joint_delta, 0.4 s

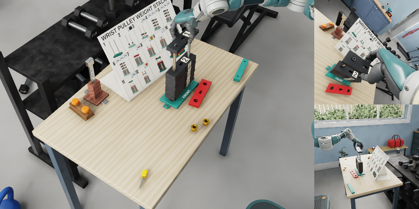R joints 84 42 -81 97 52 -76 55, 641 -136 297, 2 -8 -100, 100 0 2, 40, tips 13 21 124, 24 76 125, 6 76 125, -10 43 56, -22 42 51. Torso joints 729. Base. Camera 112 784 1108, 38 -54 -75, -82 -58 0

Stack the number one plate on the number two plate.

R447495466488441552532485t505534489i497482496m499484495r500500500l500500500 B500500500
